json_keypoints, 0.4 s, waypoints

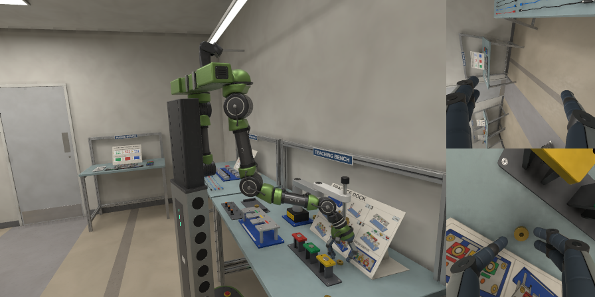R 362 -560 859, -2 3 -100, -43 90 4, 41, tips 0 -29 146, 12 29 147, -12 29 147. L 94 630 1134, 3 82 -58, -2 -58 -82, 126, tips 0 75 145, 12 -74 147, -12 -74 147. Base. Camera -520 -1128 1522, 48 86 -16, 87 -49 -6
{"right": {"points": [364.3, -563.8, 979.2, 375.5, -587.6, 858.2, 349.2, -532.6, 860.3], "thumb": [0.0, -29.4, 145.6], "index": [11.5, 28.8, 146.6], "middle": [-11.5, 28.7, 146.8]}, "left": {"points": [90.2, 532.5, 1203.4, 91.9, 588.1, 1074.4, 95.2, 672.5, 1193.6], "thumb": [0.0, 75.2, 145.4], "index": [11.5, -74.1, 146.5], "middle": [-11.5, -74.1, 146.5]}, "base": [0.0, 0.0, 0.000]}

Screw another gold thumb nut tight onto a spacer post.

{"right": {"points": [364.3, -564.4, 957.1, 375.1, -587.3, 836.0, 349.6, -532.9, 838.4], "thumb": [0.0, -29.4, 145.7], "index": [11.5, 29.0, 146.6], "middle": [-11.5, 28.9, 147.1]}, "left": {"points": [90.0, 533.2, 1203.2, 91.6, 588.7, 1074.2, 95.0, 673.2, 1193.3]}, "base": [0.1, 0.3, 0.000]}
